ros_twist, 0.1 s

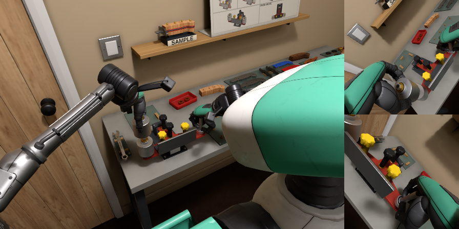R 475 -91 68, 3 2 -100, 95 32 4, 1, tips 17 36 102, 19 60 103, 6 44 68, -10 41 61, -22 40 55. L 464 135 220, 1 -1 -100, -92 38 -1, 45, tips 14 -15 124, 23 -75 126, 6 -75 125, -10 -43 56, -22 -42 51. Base. Camera -24 263 627, 71 -34 -62, -46 -88 -5

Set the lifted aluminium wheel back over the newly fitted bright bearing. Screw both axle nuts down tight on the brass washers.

right_twist: {linear: {x: 0.009, y: -0.004, z: -0.003}, angular: {x: -0.03, y: 0.06, z: -0.02}}
right_gripper: {position: 0.000}
right_thumb: {thumb_x: 0.000, thumb_y: 0.000, thumb_z: 0.000}
right_index: {index_x: 0.000, index_y: 0.000, index_z: 0.000}
right_middle: {middle_x: 0.000, middle_y: 0.001, middle_z: -0.013}
right_ring: {ring_x: 0.000, ring_y: 0.000, ring_z: 0.000}
right_little: {little_x: 0.001, little_y: 0.003, little_z: -0.012}
left_twist: {linear: {x: 0.000, y: 0.000, z: 0.000}, angular: {x: 0.00, y: 0.00, z: 0.00}}
left_gripper: {position: 0.030}
left_thumb: {thumb_x: 0.000, thumb_y: 0.000, thumb_z: 0.000}
left_index: {index_x: 0.000, index_y: 0.000, index_z: 0.000}
left_middle: {middle_x: 0.000, middle_y: 0.000, middle_z: 0.000}
left_ring: {ring_x: 0.000, ring_y: 0.000, ring_z: 0.000}
left_little: {little_x: 0.000, little_y: 0.000, little_z: 0.000}
cmd_vel: {linear: {x: 0.000, y: 0.000}, angular: {z: 0.00}}
